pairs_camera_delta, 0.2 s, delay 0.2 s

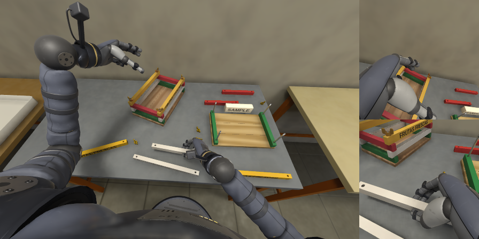R 24 142 608, -55 42 72, 16 -80 58, 14, tips 15 34 123, 23 63 125, 6 62 124, -9 41 57, -21 40 52. L -141 -206 475, 78 18 59, 25 79 -56, 96, tips 15 12 123, 23 -106 124, 6 -106 125, -10 -40 67, -22 -39 60. Base. Camera 625, 0 -59 -81

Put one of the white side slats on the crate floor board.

R: position x=+62 y=-50 z=-49 rotation rx=+0.0 ry=-1.3 rz=-1.9 grip=-14 thumb thumb_x=+2 thumb_y=+17 thumb_z=-6 index index_x=-1 index_y=-9 index_z=-3 middle middle_x=-1 middle_y=-8 middle_z=-3 ring ring_x=-1 ring_y=+2 ring_z=-1 little little_x=+0 little_y=+1 little_z=-1 | L: position x=+0 y=+0 z=+0 thumb thumb_x=+0 thumb_y=+0 thumb_z=+0 index index_x=-1 index_y=+0 index_z=+0 middle middle_x=+0 middle_y=+0 middle_z=+0 ring ring_x=+0 ring_y=-1 ring_z=+0 little little_x=+0 little_y=-1 little_z=+1 | base forward=+0 left=+0 turn_left=+0.0
